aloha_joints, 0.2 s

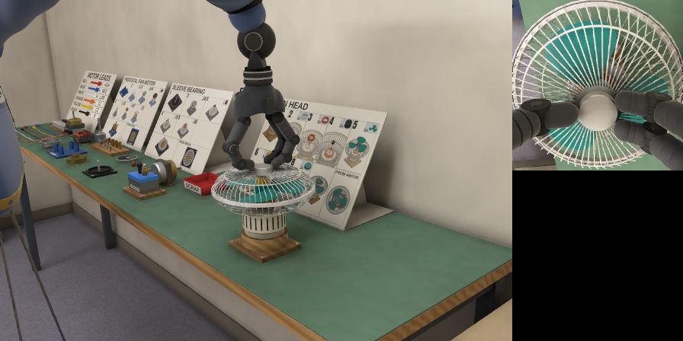R joints 130 53 -130 117 -74 17 142, 667 -372 187, 1 0 -100, 99 12 1, 33, tips 0 -29 158, 15 25 161, -15 27 161. Torso joints 625. Base. Camera 278 -1352 490, 34 90 -28, 93 -37 -4
[2.270, 0.923, -2.264, 2.046, -1.288, 0.298, 2.471, 0.22, 0.000, -0.029, 0.158, 0.015, 0.025, 0.161, -0.015, 0.027, 0.161, 0.625, 0.000, 0.000, 0.000]

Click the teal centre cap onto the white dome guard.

[2.269, 0.924, -2.264, 2.046, -1.288, 0.298, 2.470, 0.29, 0.000, -0.034, 0.158, 0.015, 0.033, 0.160, -0.015, 0.033, 0.160, 0.625, 0.000, 0.000, 0.000]
